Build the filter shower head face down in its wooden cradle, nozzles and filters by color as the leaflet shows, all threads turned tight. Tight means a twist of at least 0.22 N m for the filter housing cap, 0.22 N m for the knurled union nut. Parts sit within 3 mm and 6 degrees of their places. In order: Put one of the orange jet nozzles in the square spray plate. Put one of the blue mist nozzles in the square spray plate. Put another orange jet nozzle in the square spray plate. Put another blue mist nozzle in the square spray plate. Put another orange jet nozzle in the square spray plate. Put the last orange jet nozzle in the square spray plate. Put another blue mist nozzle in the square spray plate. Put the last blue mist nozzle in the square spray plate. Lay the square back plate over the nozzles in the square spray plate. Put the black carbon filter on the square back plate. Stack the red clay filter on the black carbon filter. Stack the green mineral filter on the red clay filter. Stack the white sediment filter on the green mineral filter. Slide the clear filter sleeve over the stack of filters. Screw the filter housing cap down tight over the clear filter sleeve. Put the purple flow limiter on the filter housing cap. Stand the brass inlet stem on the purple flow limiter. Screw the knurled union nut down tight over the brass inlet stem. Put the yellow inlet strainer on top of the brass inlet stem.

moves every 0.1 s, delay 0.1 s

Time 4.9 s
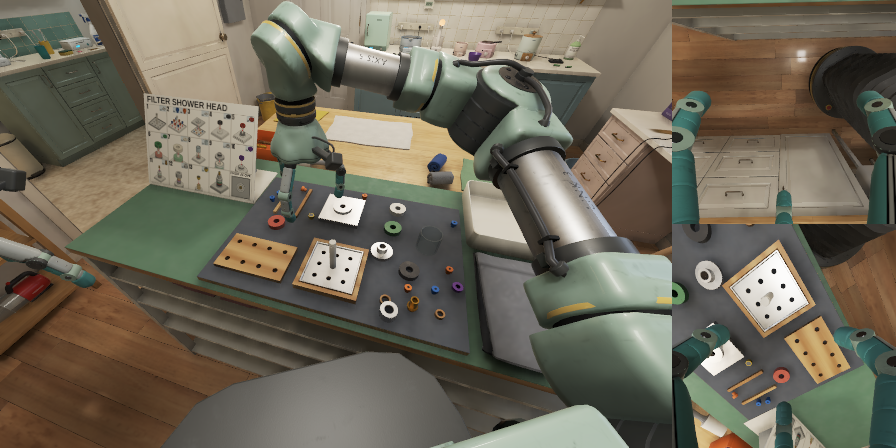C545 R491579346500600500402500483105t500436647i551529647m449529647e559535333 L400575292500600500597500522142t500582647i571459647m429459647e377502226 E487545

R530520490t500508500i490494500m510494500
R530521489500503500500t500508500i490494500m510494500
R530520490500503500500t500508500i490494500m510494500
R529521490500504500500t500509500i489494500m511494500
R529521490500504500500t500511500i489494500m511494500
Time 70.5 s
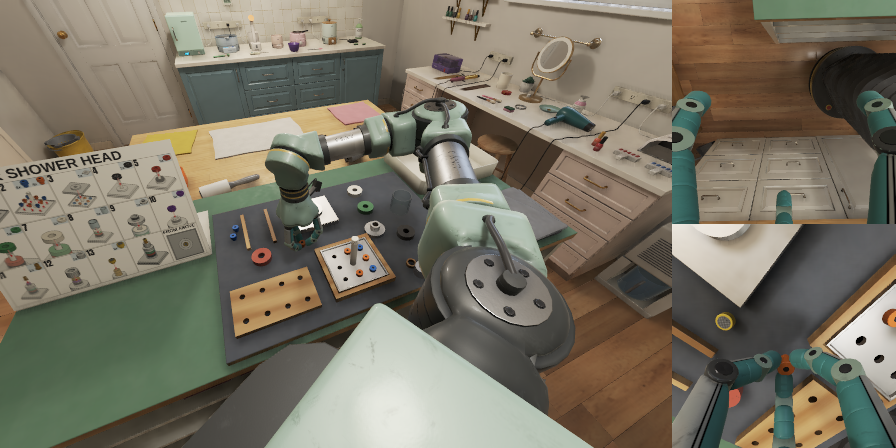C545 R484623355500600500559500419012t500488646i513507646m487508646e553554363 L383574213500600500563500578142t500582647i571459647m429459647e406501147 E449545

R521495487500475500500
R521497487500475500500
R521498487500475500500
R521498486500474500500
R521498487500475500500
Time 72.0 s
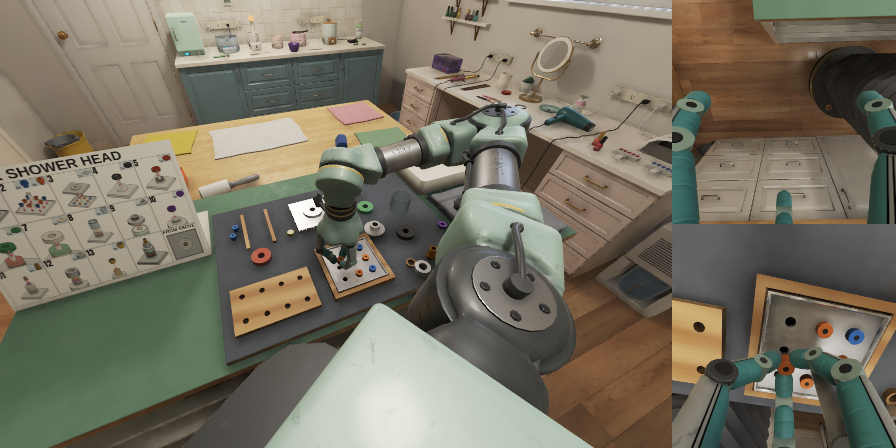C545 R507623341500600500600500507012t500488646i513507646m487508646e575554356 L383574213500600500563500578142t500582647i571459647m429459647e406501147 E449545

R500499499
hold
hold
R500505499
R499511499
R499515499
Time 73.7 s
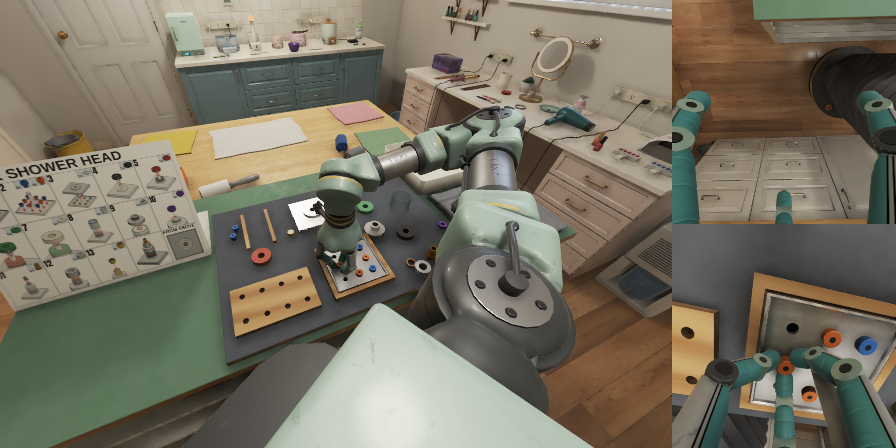C545 R507627341500600500600500508014t500487647i514508647m486508647e574555356 L383574213500600500563500578142t500582647i571459647m429459647e406501147 E449545

R498487500t500496500i503502500m496502500
R487487505500498500500t500493500i504503500m496503500e486492506 Le499500501
R473491512500497500500i503502500m498501500
R457494519500495500500
R446497524500495500500
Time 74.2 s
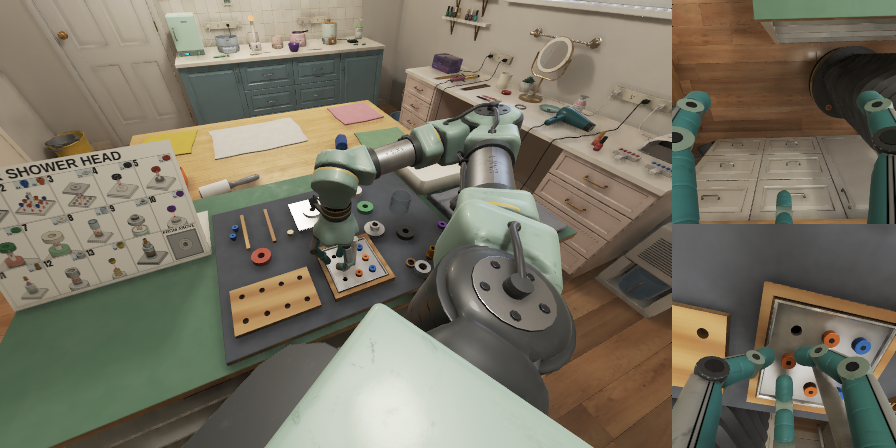C545 R503624342500600500600500509025t500480647i518510647m482511647e571553358 L383574213500600500563500578142t500582647i571459647m429459647e405501148 E449545

R441497526500494500500
R439497526500494500500
R439497526501494501500
R439497526501494501500e438493506
R439497527501494501500
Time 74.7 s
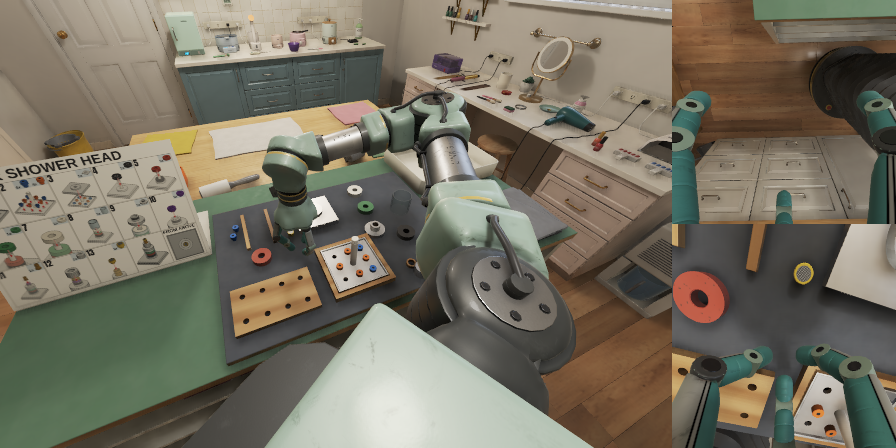C545 R480623353501600499599500517027t500479647i519511647m482511647e549551363 L383574213500600500563500578142t500582647i571459647m429459647e406501147 E449545

R439497528501494501500
R439497528501494501500
R439497527500494501500
R440498526500494500500
R441498526500494500500
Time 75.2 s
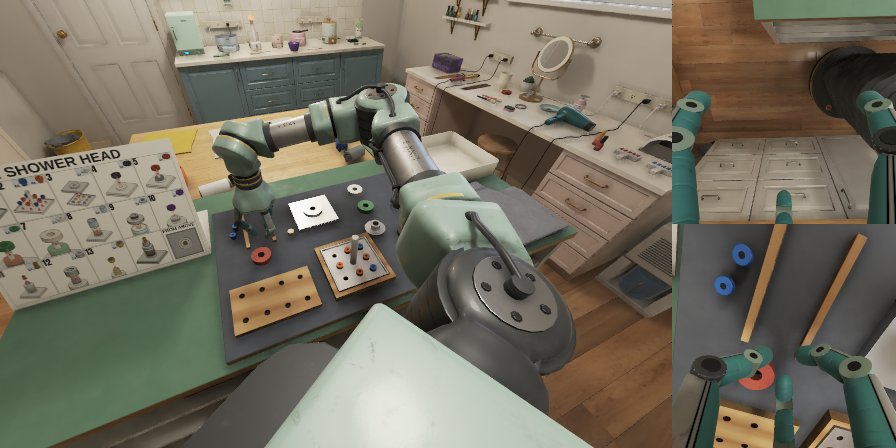C545 R455622364500600500597500526027t500479647i519511647m482511647e524548363 L383573213500600500563500578142t500582647i571459647m429459647e406501147 E449545

R448499523501495501500
R457501519501496501500
R473501512501497501500
hold
hold
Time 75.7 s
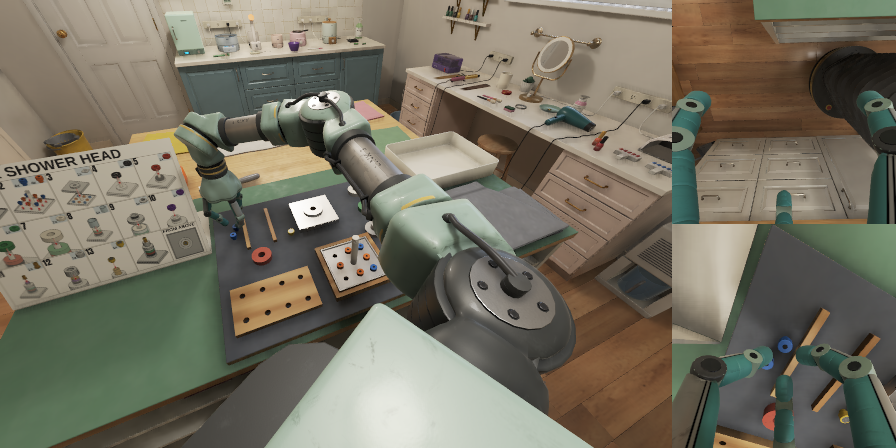C545 R434622373500600499595500532027t500479647i519511647m482511647e502550357 L383573213500600500563500578142t500582647i571459647m429459647e407501147 E449545

hold
hold
hold
R502508500
R502517500
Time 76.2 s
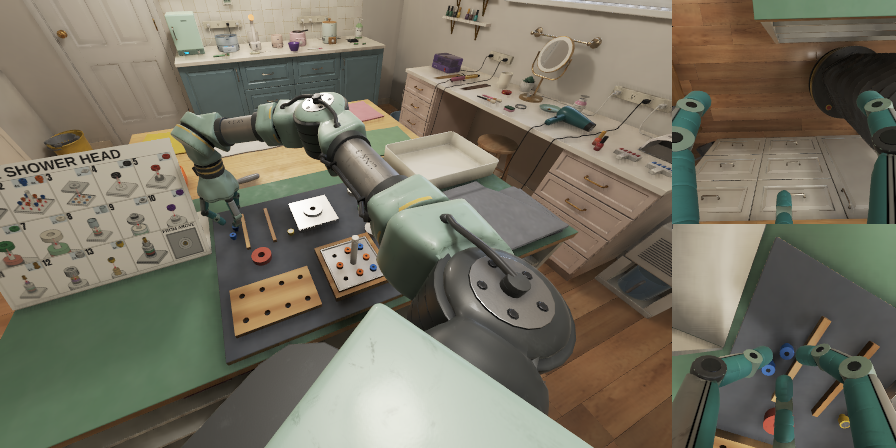C545 R433622374500600500594500533027t500479647i519511647m482511647e501550357 L383573213500600500563500578142t500582647i571459647m429459647e407501147 E449545

R502520500
R502516499
hold
hold
hold
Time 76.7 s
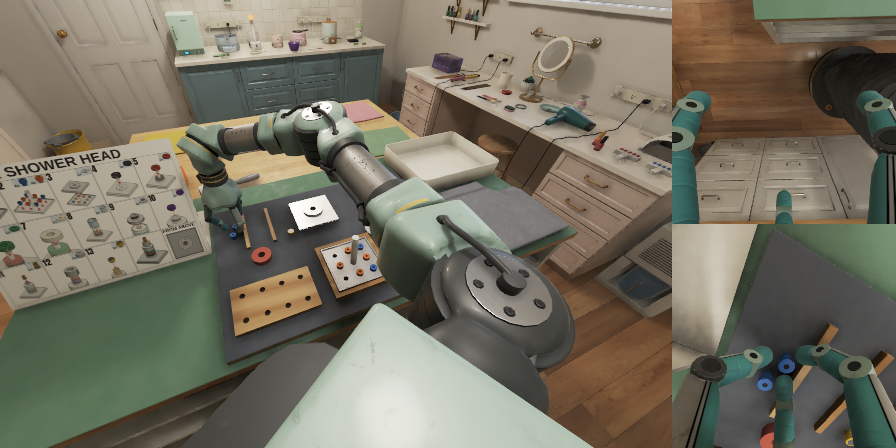C545 R433628374500600500594500533027t500479647i519511647m482511647e501554357 L383573213500600500563500578142t500582647i571459647m429459647e407501147 E449545

hold
hold
R502500500t500505500i496498500m503498500
R503500501i495497500m504497500
R504500501t500505500
Rt500505500i495497500m504497500
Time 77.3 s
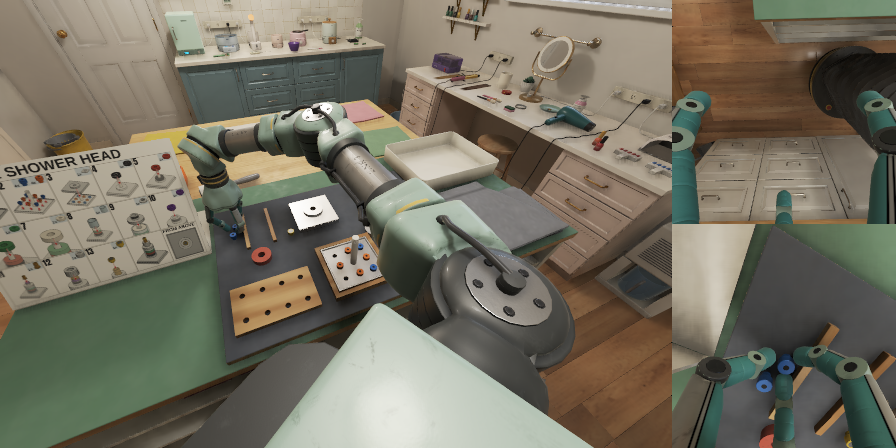C545 R434629374500600500594500533019t500483647i516509647m484509647e501554357 L383573213500600500563500578142t500582647i571459647m429459647e407501147 E449545

Rt500505500i495497500m504498500
Rt500505500i495497500m505498500
R502496500t500502499i497498498m503499499
R503493499500499500500t500505497i492496495m507496496
R512488496500493500500t500509495i488493492m511493493
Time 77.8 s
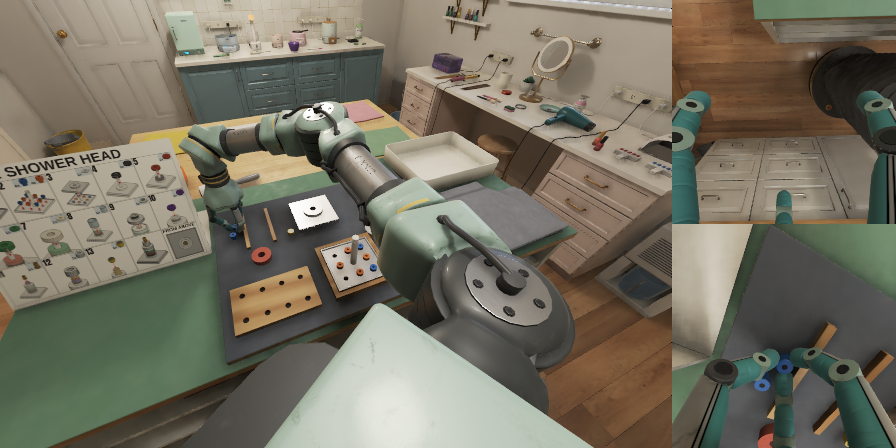C545 R434628374500600500594500533014t500486648i513508648m487508648e501554357 L383573213500600500563500578142t500582647i571459647m429459647e407501147 E449545

R522484492500486500500t500509495m511493493
R533485488500480500500
R539487486500477500500i489494494
R541491485500476500500
R542493485500476500500
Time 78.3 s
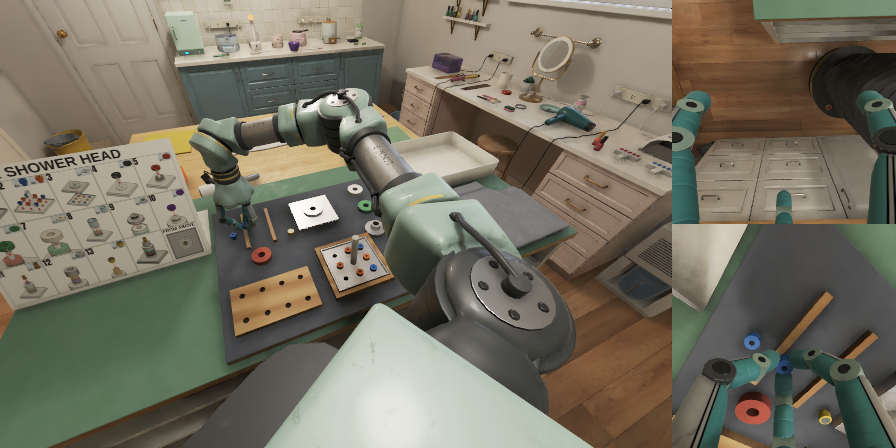C545 R444624370500600500585500553012t500487646i512507646m487507646e511549361 L383573213500600500563500578142t500582647i571459647m429459647e407501147 E449545

R541495485500476500500
R541495485499476500500
R541495484499476500500
R541494484499476500500
R542495484500476499500
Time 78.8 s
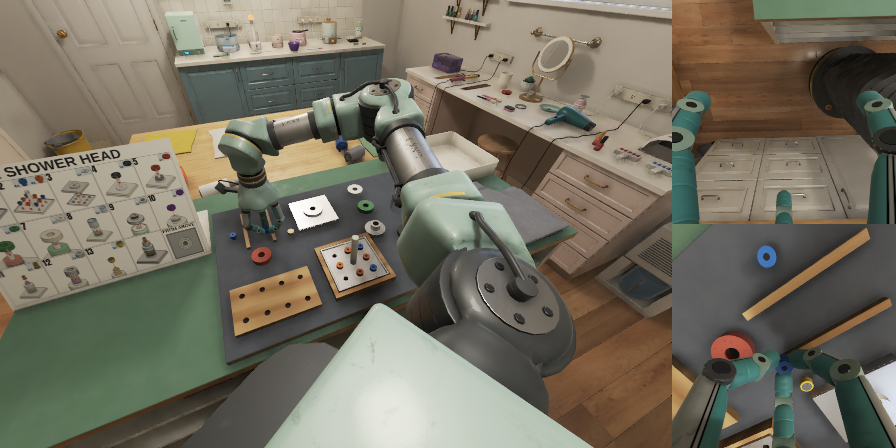C545 R461622365499600500562500578012t500487646i512507646m487507646e528546364 L383573213500600500563500578142t500582647i571459647m429459647e407501147 E449545

R541494485500477500500
R542495485500477499500
R541495485500476500500
R541495485500476500500
R541495484499476500500
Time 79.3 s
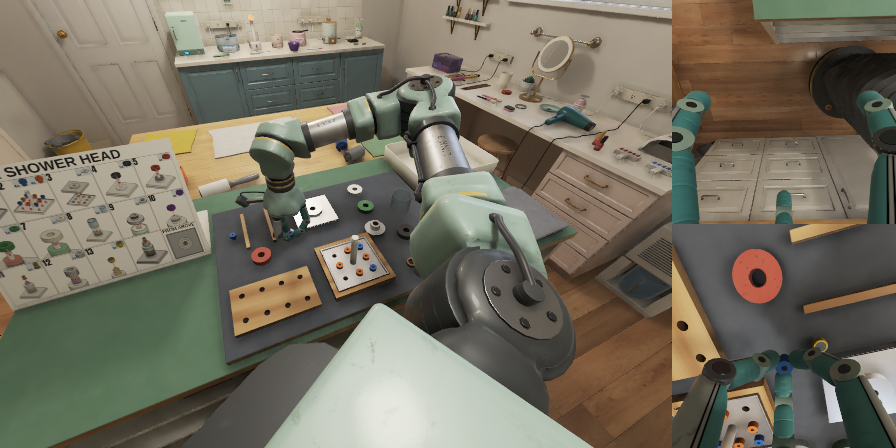C545 R477620359499600500532500595012t500487646i512507646m487507646e545545364 L383573213500600500563500578142t500582647i571459647m429459647e406501147 E449545

R541495484499476499500
R541495484500476499500
R541497484500476499500
R541499485500477500500
R538505486500477500500
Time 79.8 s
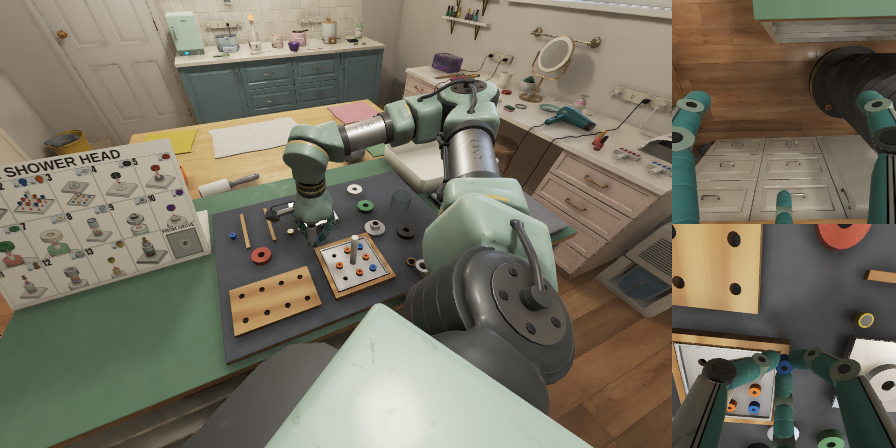C545 R494619353500600500499500600012t500487646i512507646m487507646e561546361 L383573213500600500563500578142t500582647i571459647m429459647e406501147 E449545

R532509488500479500500
R522509491500485500500
hold
hold
hold
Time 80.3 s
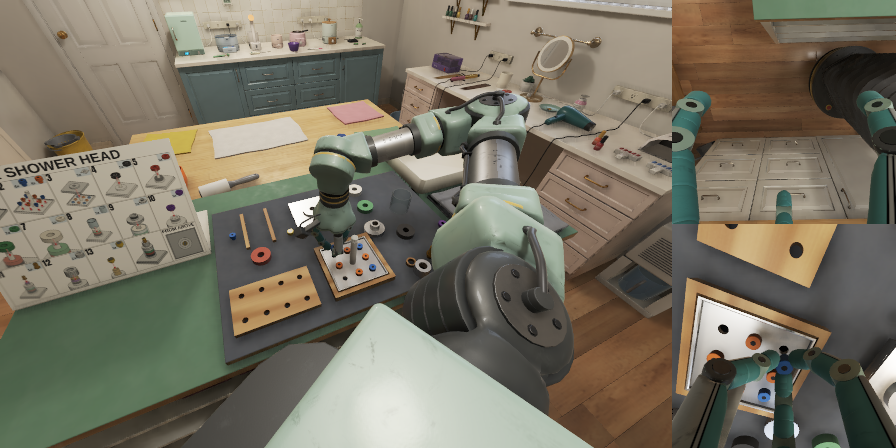C545 R504622349499600500476500597012t500487646i512507646m487507646e573549357 L383573213500600500563500578142t500582647i571459647m429459647e406501147 E449545

R500499499500500499500
hold
hold
hold
R501505499
R501511499e496499502
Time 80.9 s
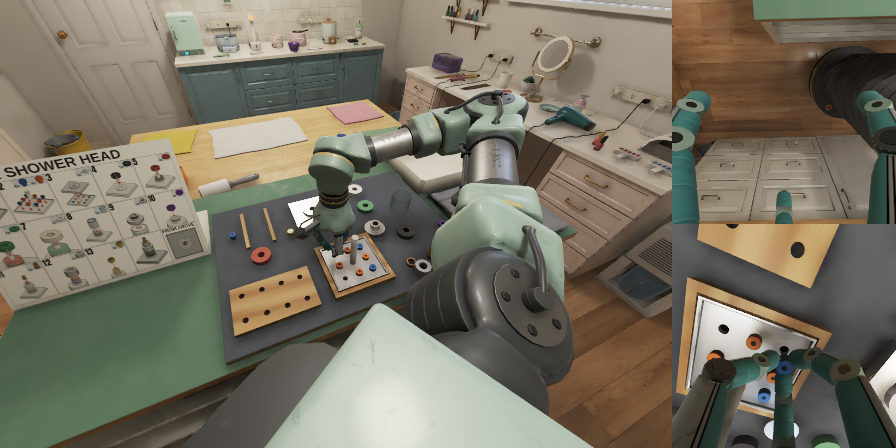C545 R504622349500600500476500597012t500487646i512507646m487507646e572549357 L383573213500600500563500578142t500582647i571459647m429459647e406501147 E449545

R501514499
R501512499
R500508499
hold
hold
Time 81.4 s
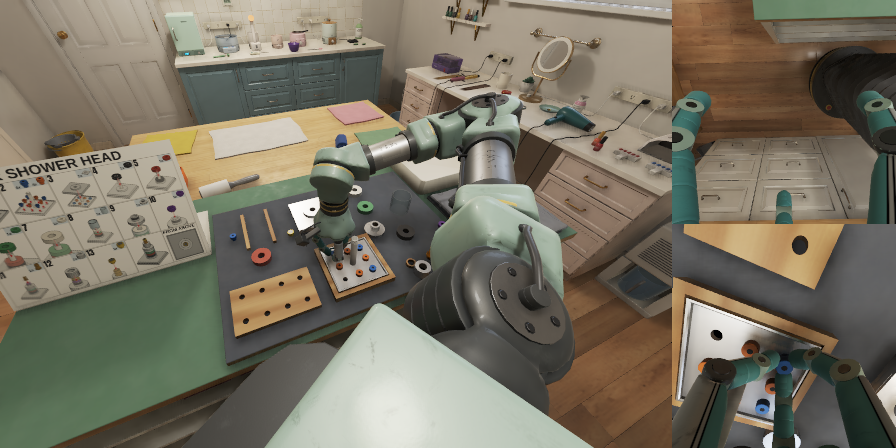C545 R504627349500600500476500597012t500487646i512507646m487507646e571550357 L383574213500600500563500578142t500582647i571459647m429459647e406501147 E449545

hold
R501498500t500506497i492496496m508495496
R501497500t500502499i497498499m503498499
R501496500t500499500i501500500m499500500
R500495499t500498500i502501500m498501500
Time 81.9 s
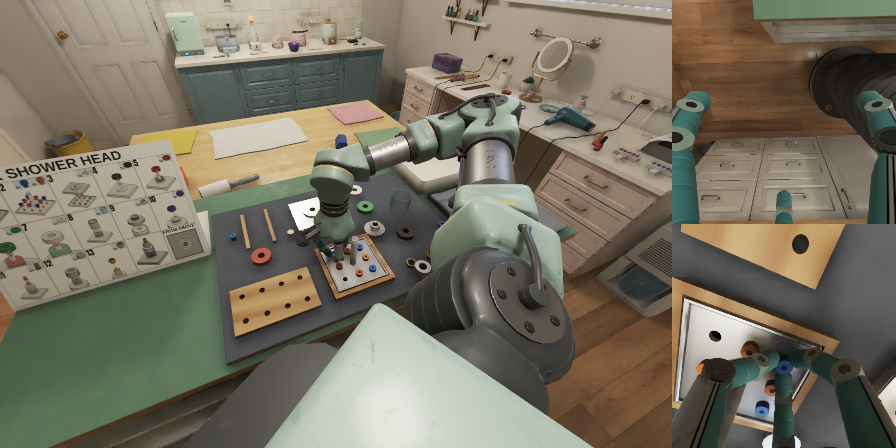C545 R504628349500600500476500597013t500486647i513507647m487507647e571550357 L383574213500600500563500578142t500582647i571459647m429459647e406501147 E449545

R501491499t500497500i503502500m497502500
R498487499t500496500i503502500m497502500
R486487503t500495500i504503500m496503500
R469490507500499500500
R452494511500498500500
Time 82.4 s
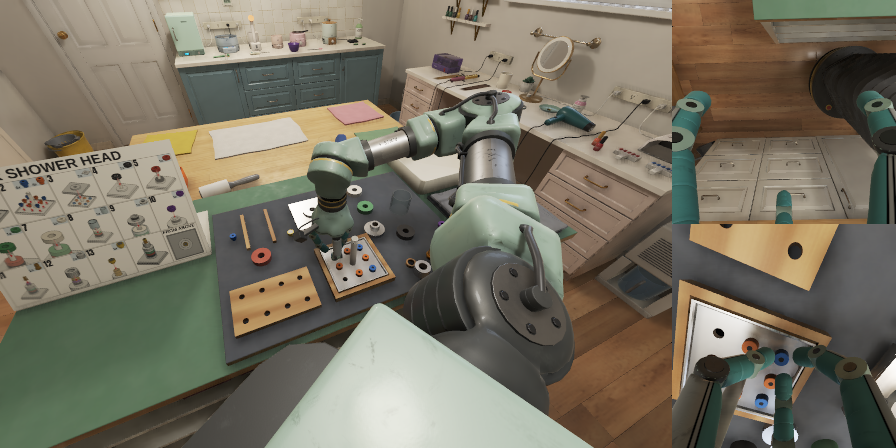C545 R502624350500600500476500597023t500480647i517510647m483510647e571549358 L383574213500600500563500578142t500582647i571459647m429459647e405501147 E449545

R441496513500497500500t500499500
R435497514
R433497515500497501500
R433497515500497501500
R434497515500497501500
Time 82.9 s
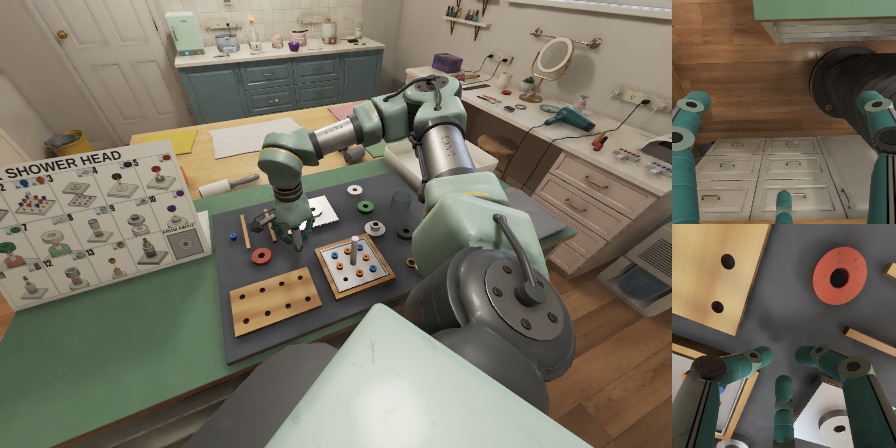C545 R477623355501600500472501596026t500479647i518511647m481511647e547545363 L383574213500600500563500578142t500582647i571459647m429459647e406501147 E449545

R434497515500497501500
R434497515
R433497516501497501500
R435498515
R442499513501497501500
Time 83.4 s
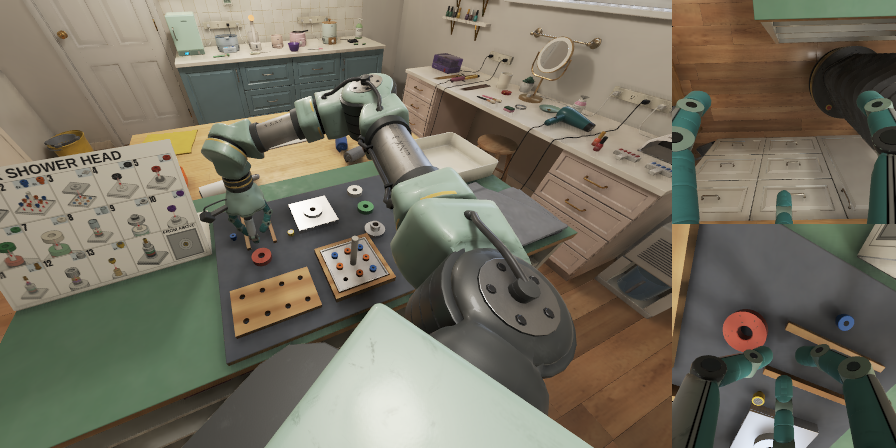C545 R450622362500600499469501595026t500479647i518511647m481511647e521544362 L383574213500600500563500578142t500582647i571459647m429459647e406501147 E449545

R453500510
R470501507
hold
hold
hold
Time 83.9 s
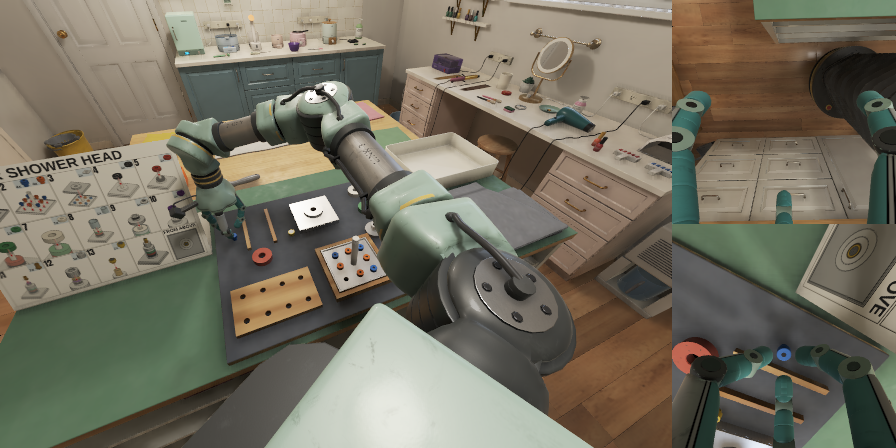C545 R434623365500600500467500594027t500479647i518511647m481511647e503546358 L383574213500600500563500578142t500582647i571459647m429459647e407501147 E449545

R502499500500500500500
hold
hold
hold
R501508500
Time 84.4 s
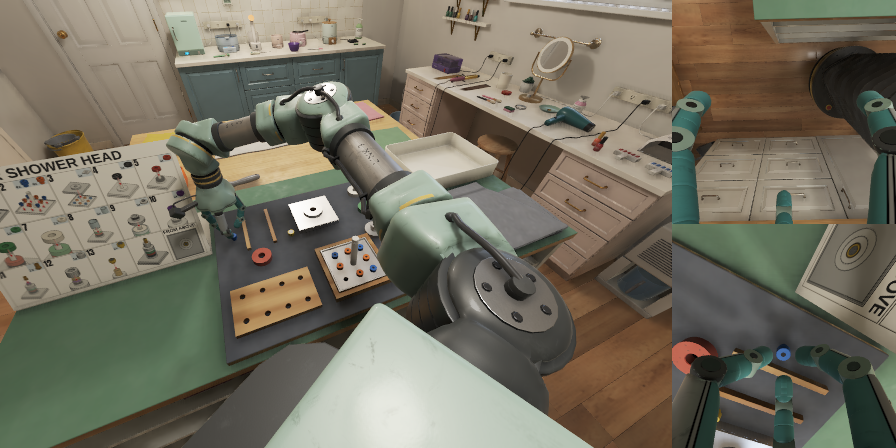C545 R434623366500600500467500594027t500479647i518511647m481511647e503546357 L383574213500600500563500578142t500582647i571459647m429459647e406501147 E449545

R502516500
R502519500
R502515500
R501508500
hold
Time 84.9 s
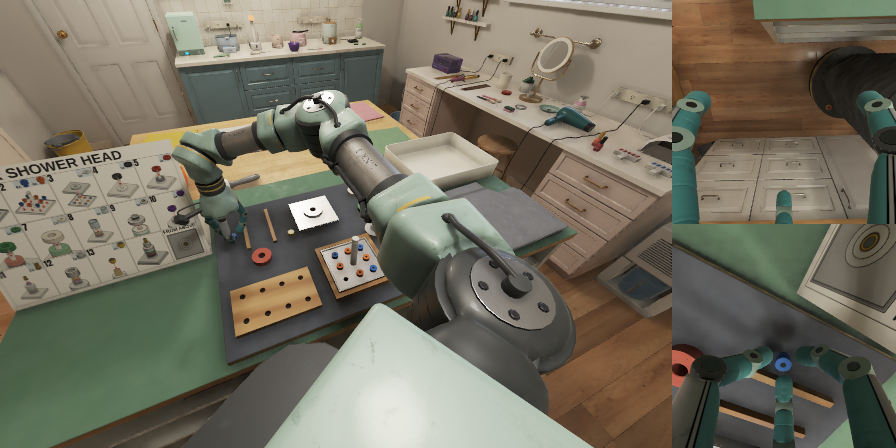C545 R434629366500600500467500594027t500479647i518511647m481511647e502550357 L383574213500600500563500578142t500582647i571459647m429459647e406501147 E449545

hold
hold
R502499500t500504500i496497500m504498500
Rt500505500i495497500
R503500500t500505500m505497500
Rt500505500i495497500m505497500
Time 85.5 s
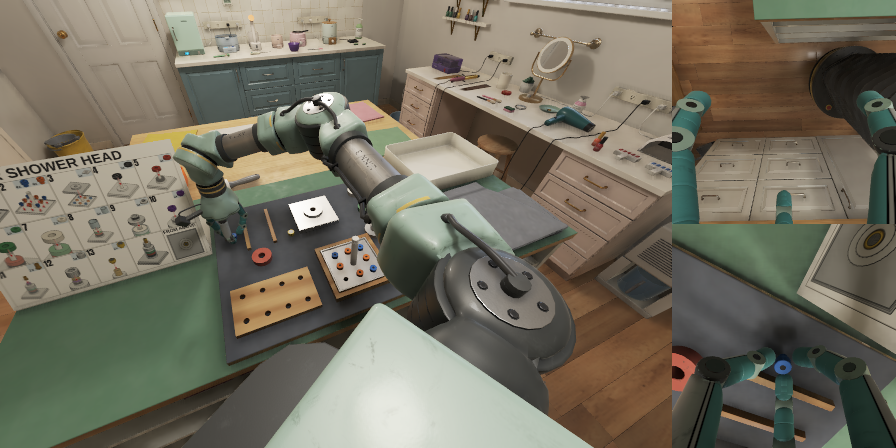C545 R434629366500600500467500594019t500483647i515509647m484509647e502550357 L383574213500600500563500578142t500582647i571459647m429459647e406501147 E449545

Rt500505500i495497500m505497500
R502498500t500505500i495497500m505497500
R501495499t500503498i496498497m504498497
R500491499t500506496i492495494m508495494
R500482499t500509495i488493492m512493492
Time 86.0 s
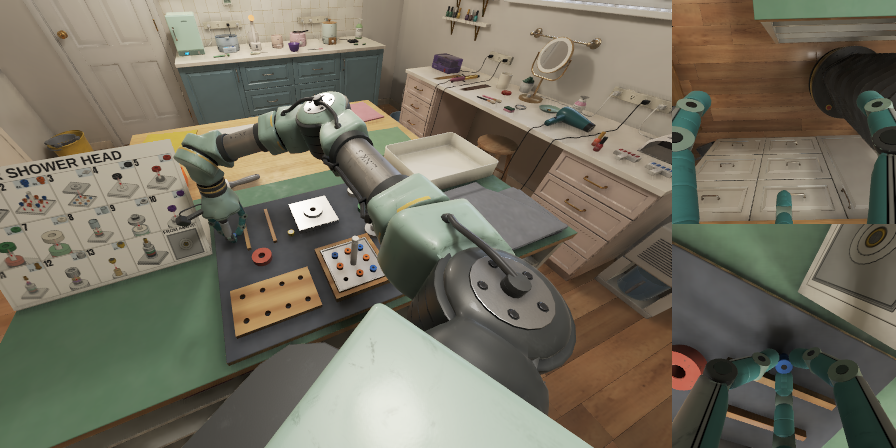C545 R435629366500600500467500594013t500485647i512507648m487508647e502550358 L383574213500600500563500578142t500582647i571459647m429459647e406501147 E449545

R500472499
R501463499m511494495
R501457500t500508496
R501458500
R501464500
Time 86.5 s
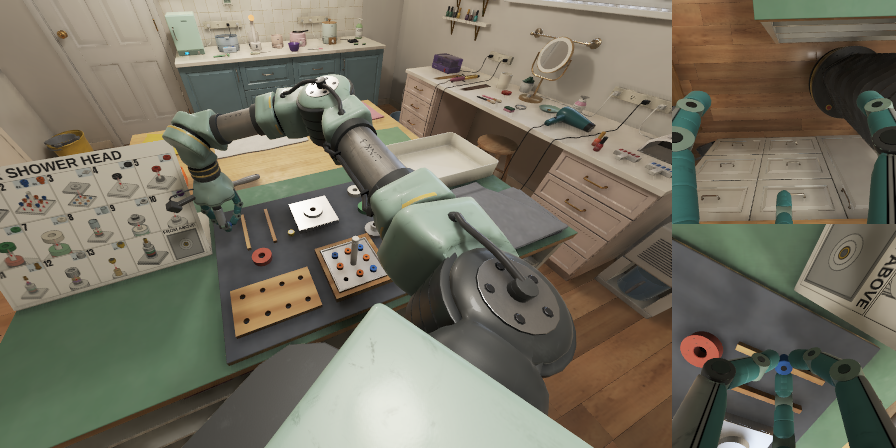C545 R434617366500600500467500594012t500486646i512507646m487507646e503544357 L383574213500600500563500578142t500582647i571459647m429459647e406501147 E449545

R501476499
hold
hold
hold
hold
B498496497
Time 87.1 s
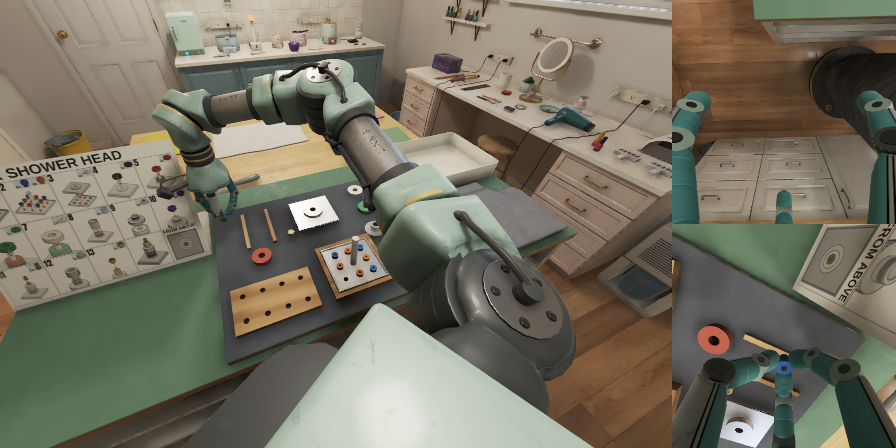C545 R434609366500600500467500594012t500486646i512507646m487507647e504538357 L383574213500600500563500578142t500582647i571459647m429459647e406501147 E449545

B493485490
B486470481
B480458474
B478454471
B480458473
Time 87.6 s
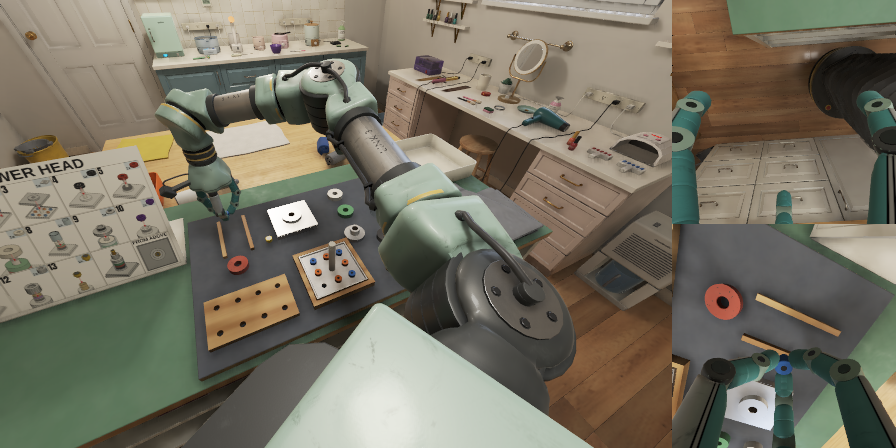C545 R436609367500600500467500594012t500486646i512507646m487507647e503538357 L385574214501600500563499578142t500582647i571459647m429459647e407501146 E449545

B485469480
hold
hold
hold
hold
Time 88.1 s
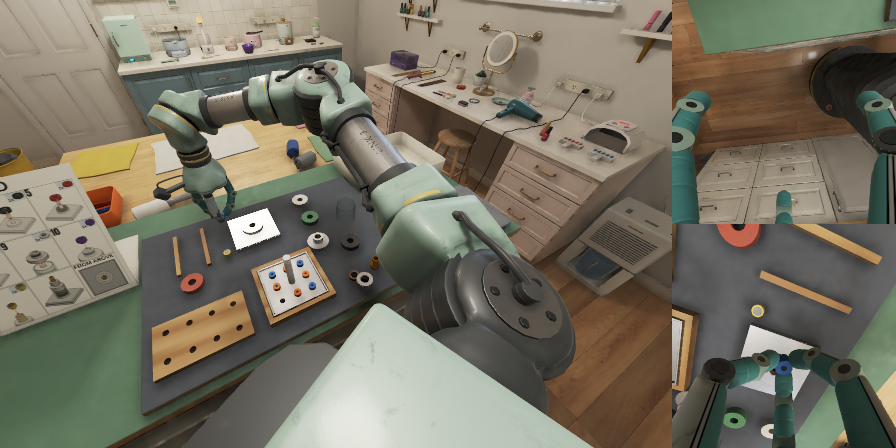C545 R432609365500600500467500594012t500486646i512507646m487507647e501538356 L382574212500600500563500578142t500582647i571459647m429459647e405502146 E449545

hold
hold
hold
hold
hold
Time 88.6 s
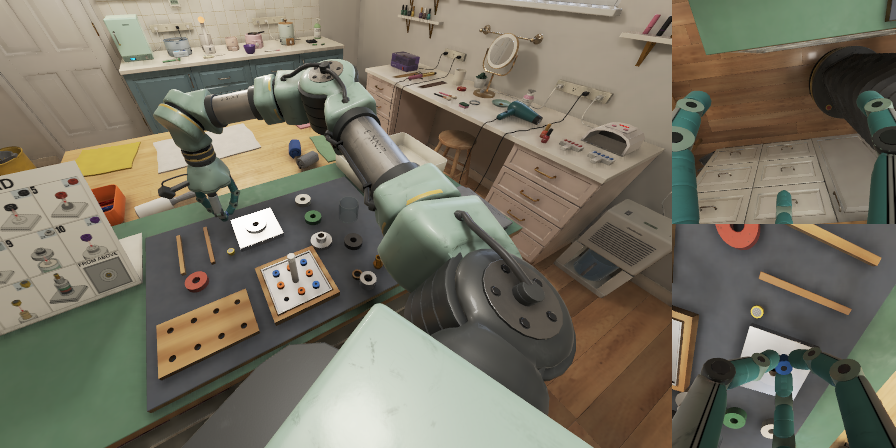C545 R434609366500600499467500594012t500486646i512507646m487507647e503538356 L383573213500600500563500578142t500582647i571459647m429459647e405501146 E449545

hold
hold
hold
hold
R503496500
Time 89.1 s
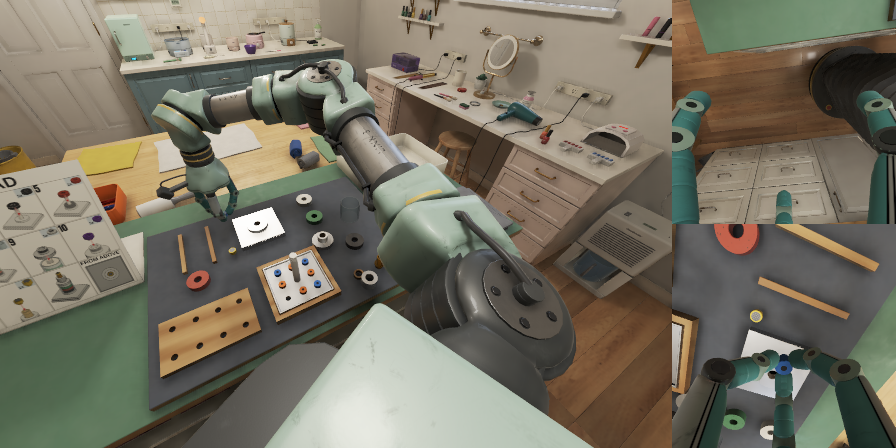C545 R434609366500600500467500594012t500486646i512507646m487507647e504538357 L383574213500600500563500578142t500582647i571459647m429459647e407501147 E449545

R503493498
R511491488500503500500
R521490477500507500500
R533489465500510500500
R542488458500513500500i489494494m512494493
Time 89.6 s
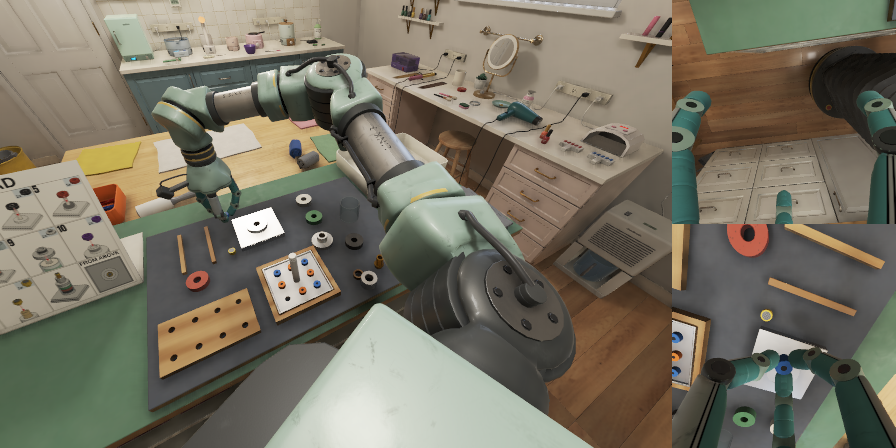C545 R438607361500600500471500596012t500486646i512507646m487507647e507537357 L383574213500600500563500578142t500582647i571459647m429459647e407501147 E449545

R546488454500514500500
R548489452500515500500
R547489451499515500500
R547489451499515500500
R547489451499515499500
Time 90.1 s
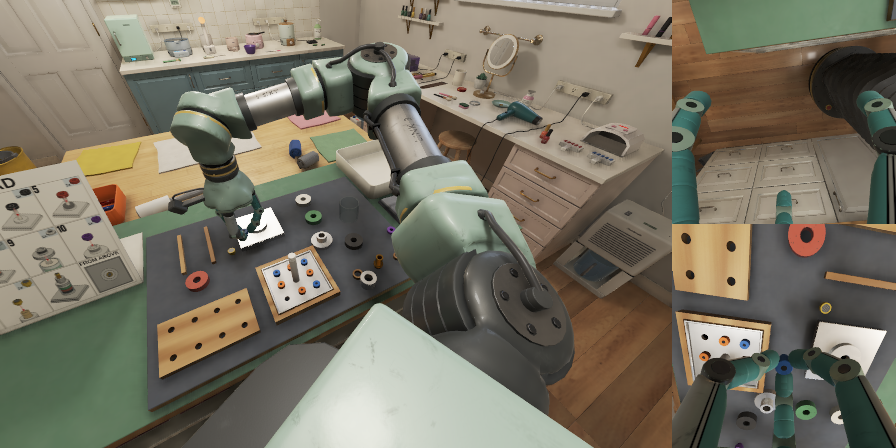C545 R456603343499600500490500600012t500486646i512507646m488507646e522533361 L383574213500600500563500578142t500582647i571459647m429459647e406501147 E449545

R547492452499514499500
R545504454500515499500
R541518458500515500500
R532537467499515500500m511495494
R523548476499514500500
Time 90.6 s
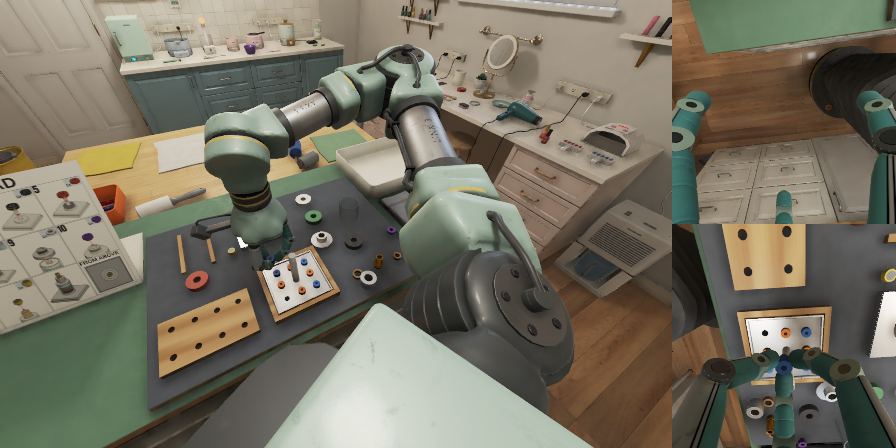C545 R474604325500600501511499599012t500486646i512507646m488507646e532535362 L383574213500600500563500578142t500582647i571459647m429459647e406501147 E449545

R514551486499513500500
R508545492500511500500
R504530496500507500500
R502515498
hold
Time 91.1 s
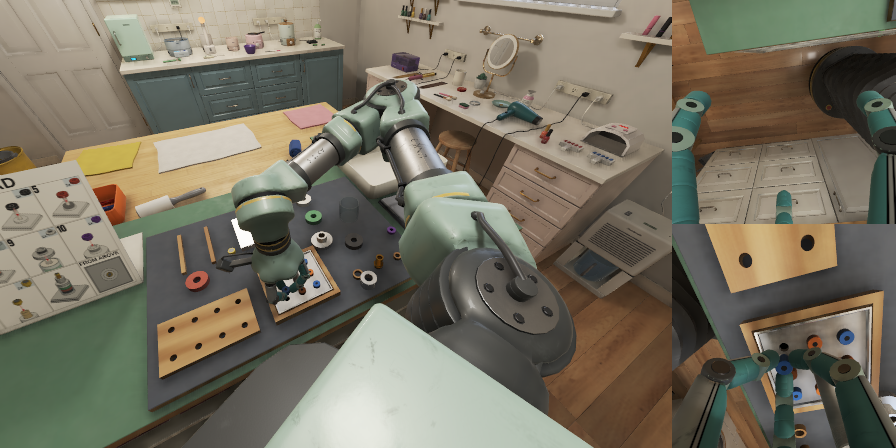C545 R478622319500600500526500596012t500486646i512507646m488507646e531547364 L383574213500600500563500578142t500582647i571459647m429459647e406501147 E449545

hold
hold
hold
R500505500
R499511500
R499514500
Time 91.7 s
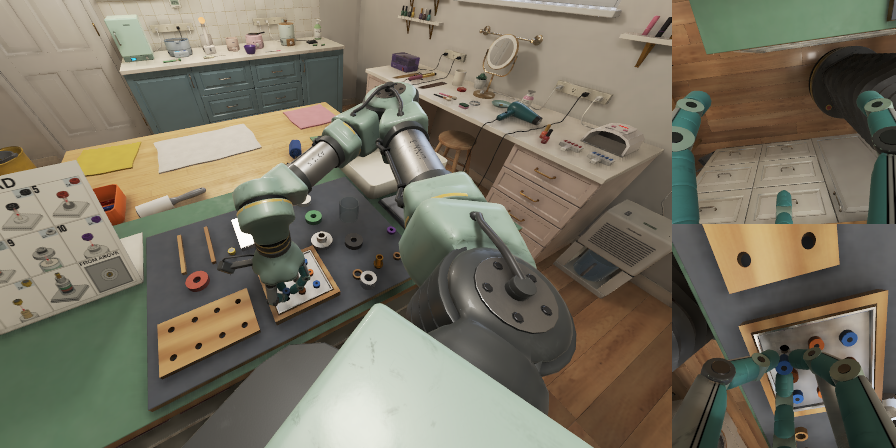C545 R478623320500600500527500596012t500486646i512507646m488507646e530548364 L383574213500600500563500578142t500582647i571459647m429459647e406501147 E449545

R499512500
R500507499
R501503499m510494494
hold
hold
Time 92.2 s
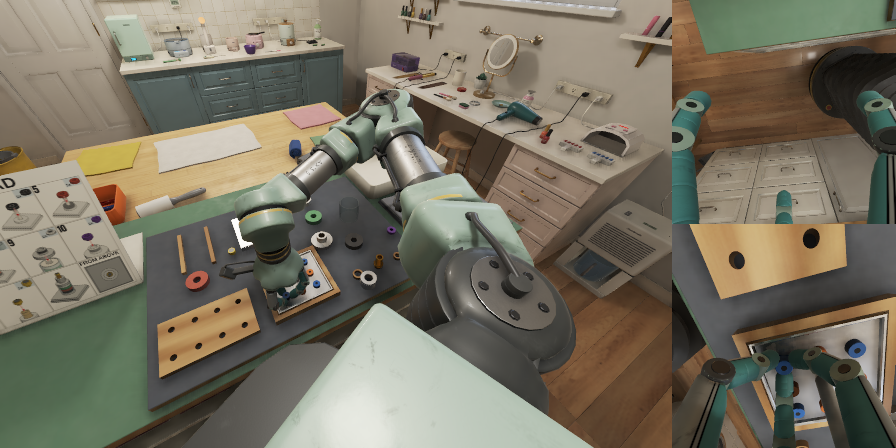C545 R478627320500600500527500596012t500486646i512507646m488507646e529551364 L383574213500600500563500578142t500582647i571459647m429459647e406501147 E449545

hold
Rt500504498i495497497m505497497
R501498500t500499500i500499500m501500500
R501497500t500498500i501501500m499501500
R501495500t500497500i502501500m498501500
R501490499t500497500i503502500m497502500
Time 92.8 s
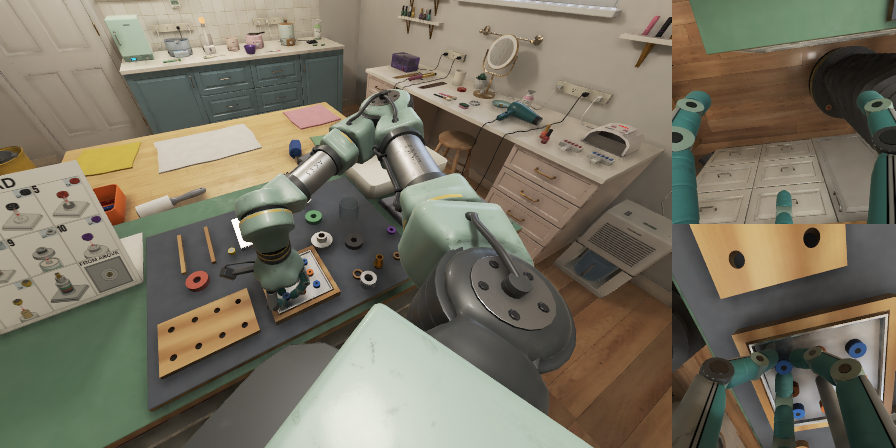C545 R478627320500600500527500596015t500484647i513507647m487508646e529551364 L383574213500600500563500578142t500582647i571459647m429459647e406501147 E449545

R501486501t500493500i507505500m493504500
R499487513t500485500i514508500m486508500
R497490528t500478500i520511500m480511500
R495494545t500481500i517510500
R493495555m489506500
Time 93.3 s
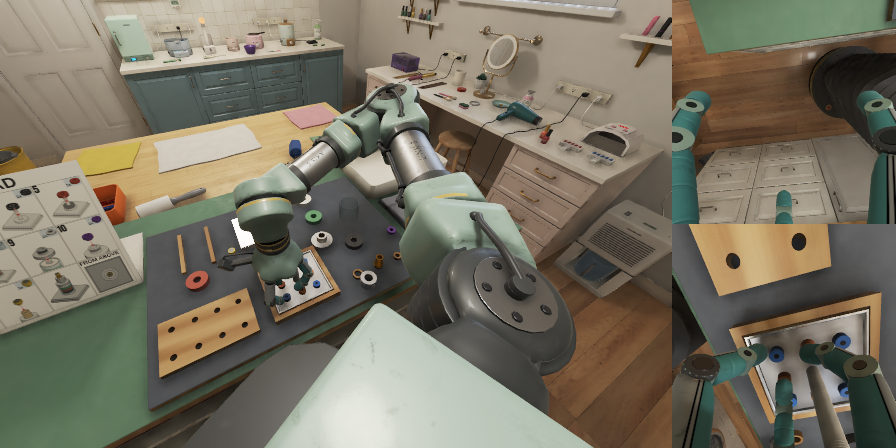C545 R477623323500600500527500596044t500469647i525515647m474515646e532548364 L383574213500600500563500578142t500582647i571459647m429459647e406501147 E449545

R491495561
R488496562
R482495560
R476495558
R468495554
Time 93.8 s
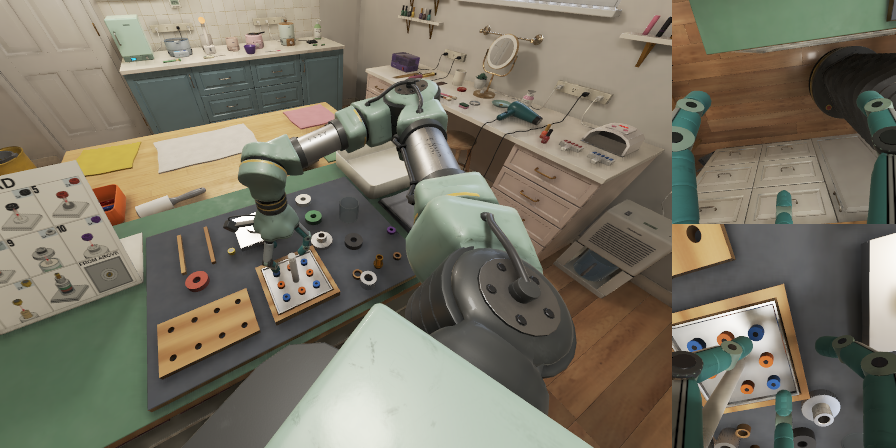C545 R473622347500600499527501596068t500458647i536521647m464521646e539546364 L383574213500600500563500578142t500582647i571459647m429459647e406501147 E449545

R463496551
R459496547
R458496543
R462498537
R468499530
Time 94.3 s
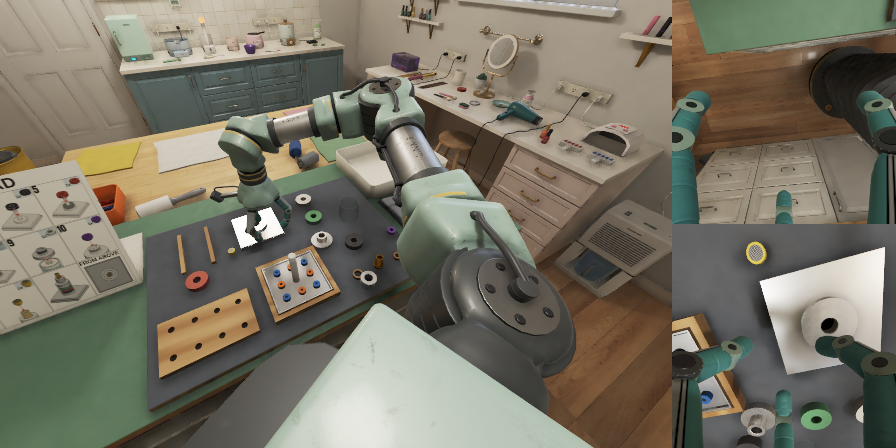C545 R458621368500600499527501596068t500458647i536521647m464521646e526546363 L383574213500600500563500578142t500582647i571459647m429459647e406501147 E449545

R480500519
hold
hold
R501499500
R501499499500499500500
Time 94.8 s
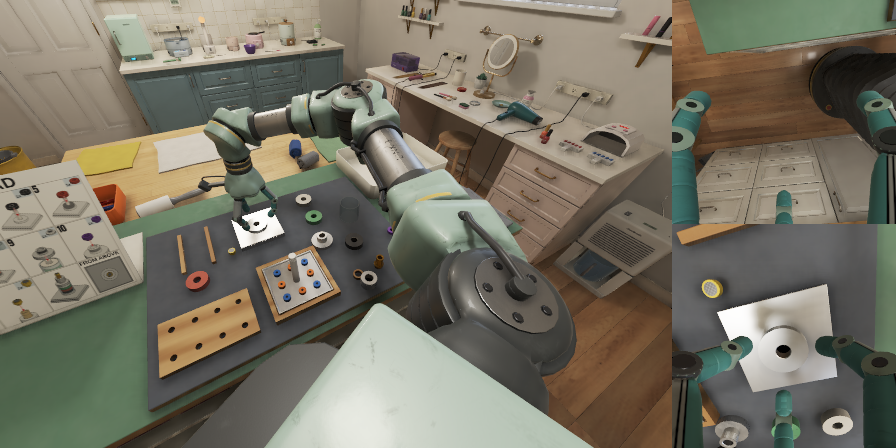C545 R449621376500600500527500596068t500458647i536521647m464521646e517546362 L383574213500600500563500578142t500582647i571459647m429459647e406501147 E449545

hold
R501499499
hold
R501504499
R501513499
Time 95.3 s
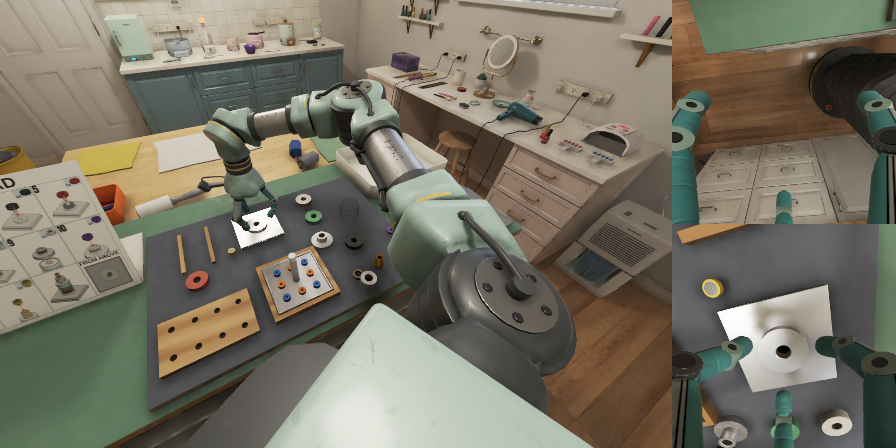C545 R449621376500600500526500597068t500458647i536521647m464521646e517547362 L383574213500600500563500578142t500582647i571459647m429459647e406501147 E449545

R500519498
R500518499
R500512499
hold
hold
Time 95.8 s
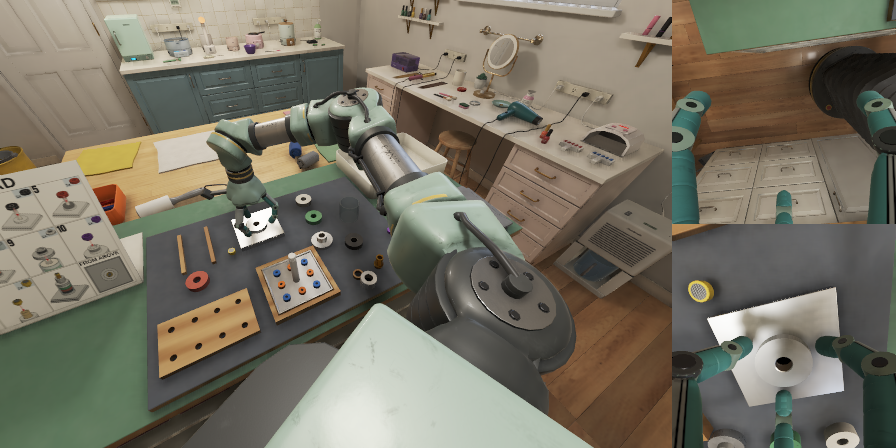C545 R449627376500600500526500597068t500458647i536521647m464521646e516550362 L383574213500600500563500578142t500582647i571459647m429459647e406501147 E449545

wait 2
Ri500499500
Rt500504500i497497500m504498500
R502501500t500505500i496497500
Rt500505500
Rt500505500i496498500m504498500
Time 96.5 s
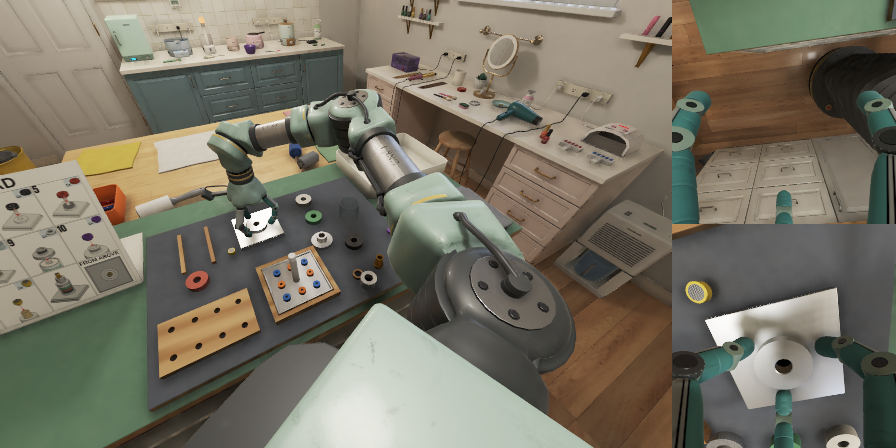C545 R448627376500600500526500597064t500461647i535520646m465520646e516550362 L383574213500600500563500578142t500582647i571459647m429459647e406501147 E449545

R503501499t500505500i496498500m504498500
Rt500505500i496498500m504498500
Rt500499500i496498500m504498500
Rt500499500i496498500m501499500
Ri496498500m499500500
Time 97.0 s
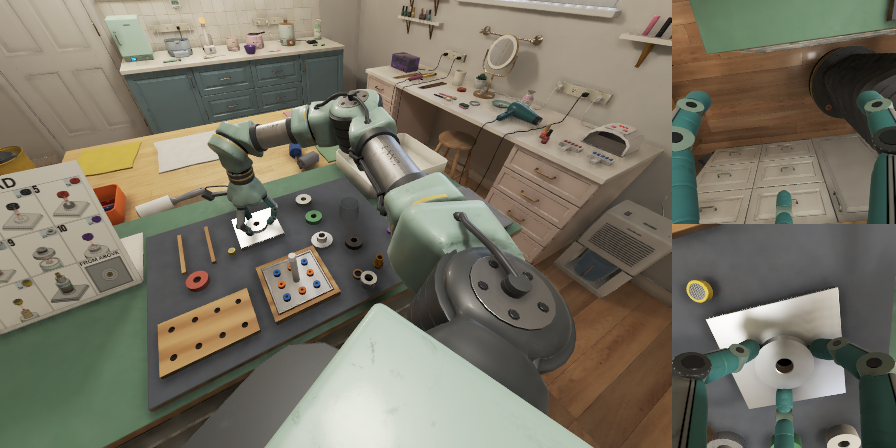C545 R449627376500600500526500597056t500464647i531518646m469518646e516550362 L383574213500600500563500578142t500582647i571459647m429459647e406501147 E449545

Rt500507499i494497499m505497499
Rt500512497i488493497m512493497
R502499499t500516495i483490494m518490494
R502494499
R504481496
R507466492
R515455481e516472501
R523451470e525470501
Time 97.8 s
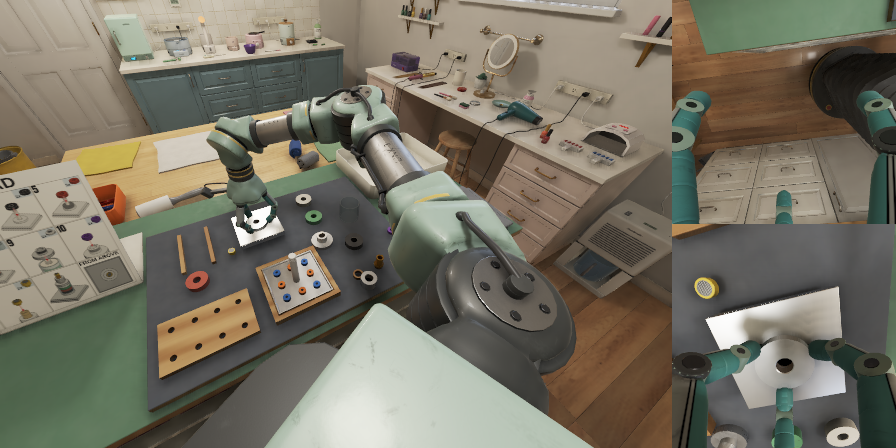C545 R450624374500600500526500597052t500467646i530517646m471517646e518548362 L383574213500600500563500578142t500582647i571459647m429459647e407501147 E449545

R530455460500501500500e532473501
R534460454e534477500
R536465451
R537468450
R538469450
